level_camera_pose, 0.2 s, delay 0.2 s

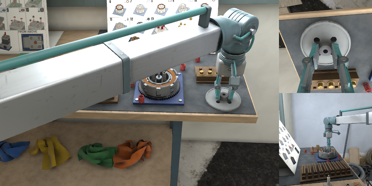R 233 553 608, 0 100 0, -99 0 12, 25. Base. Camera 581, -3 66 75, 100 5 0
R558638402500600500401500512025 B500500500

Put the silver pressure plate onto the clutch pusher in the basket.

R554630404500600500401500512000
